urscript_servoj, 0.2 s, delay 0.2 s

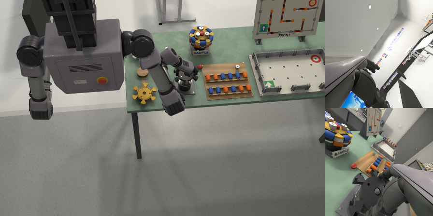R joints -29 22 114 -17 -90 100, 245 -470 939, 0 0 -100, 2 -100 0, 84, tips 16 -2 125, 25 98 127, 5 96 126, -12 43 55, -28 40 51. L joints -18 8 125 159 25 -167, 484 216 1095, 71 25 -65, -69 12 -71, 96, tips 15 12 123, 26 -105 124, 5 -106 125, -16 -106 122, -40 -102 103. Torso joints 632. Base. Camera -929 -199 2556, 51 -6 -86, -10 -100 1
servoj([-0.4977, 0.3892, 1.9841, -0.2937, -1.5627, 1.7493]) # right
rq_move(31) # right
set_thumb([0.016, -0.002, 0.125]) # right
set_index([0.025, 0.098, 0.127]) # right
set_middle([0.005, 0.096, 0.126]) # right
set_ring([-0.012, 0.043, 0.055]) # right
set_little([-0.028, 0.040, 0.051]) # right
servoj([-0.3139, 0.1401, 2.1854, 2.7717, 0.4427, -2.9193]) # left
rq_move(0) # left
set_thumb([0.015, 0.012, 0.123]) # left
set_index([0.026, -0.105, 0.124]) # left
set_middle([0.005, -0.106, 0.125]) # left
set_ring([-0.016, -0.106, 0.122]) # left
set_little([-0.040, -0.102, 0.103]) # left
set_torso([0.632])
set_base([0.000, 0.000, 0.0000])

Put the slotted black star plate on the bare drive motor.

servoj([-0.4719, 0.3364, 1.8588, -0.3403, -1.4589, 1.7555]) # right
rq_move(71) # right
set_thumb([0.017, 0.024, 0.126]) # right
set_index([0.025, 0.089, 0.128]) # right
set_middle([0.005, 0.080, 0.125]) # right
set_little([-0.027, 0.039, 0.052]) # right
